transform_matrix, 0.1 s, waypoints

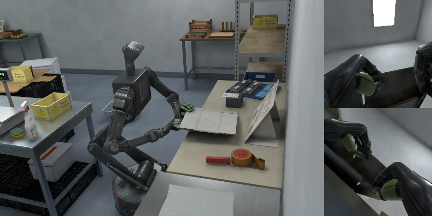R 410 -143 845, 97 12 -22, 18 25 95, 0, tips 15 41 124, 21 53 125, 4 57 125, -12 60 121, -27 69 109. L 425 -50 912, 72 -66 21, 25 -3 -97, 0, tips 16 -34 123, 21 -48 125, 4 -45 123, -13 -47 122, -28 -49 109. Base. Camera 865 -1900 1845, -29 86 -42, 96 28 -9
right matrix: -0.169 0.184 0.968 0.410 0.960 0.254 0.119 -0.143 -0.224 0.950 -0.220 0.845; gripper: 0.000; thumb: 0.015 0.041 0.124; index: 0.021 0.053 0.125; middle: 0.004 0.057 0.125; ring: -0.012 0.060 0.121; little: -0.027 0.069 0.109
left matrix: -0.646 0.251 0.721 0.425 -0.749 -0.026 -0.662 -0.050 -0.148 -0.968 0.205 0.912; gripper: 0.000; thumb: 0.016 -0.034 0.123; index: 0.021 -0.048 0.125; middle: 0.004 -0.045 0.123; ring: -0.013 -0.047 0.122; little: -0.028 -0.049 0.109
base: 0.000 0.000 0.000

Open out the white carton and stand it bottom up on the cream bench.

right matrix: -0.188 0.219 0.957 0.410 0.942 0.317 0.112 -0.146 -0.279 0.923 -0.266 0.846; thumb: 0.021 0.077 0.102; index: 0.019 0.032 0.114; middle: 0.005 0.044 0.118; ring: -0.012 0.057 0.120; little: -0.027 0.066 0.109
left matrix: -0.647 0.256 0.718 0.424 -0.748 -0.030 -0.663 -0.050 -0.148 -0.966 0.210 0.913; thumb: 0.018 -0.067 0.108; index: 0.018 -0.027 0.112; middle: 0.005 -0.034 0.115; ring: -0.013 -0.048 0.122; little: -0.028 -0.050 0.109
base: 0.000 0.000 0.001
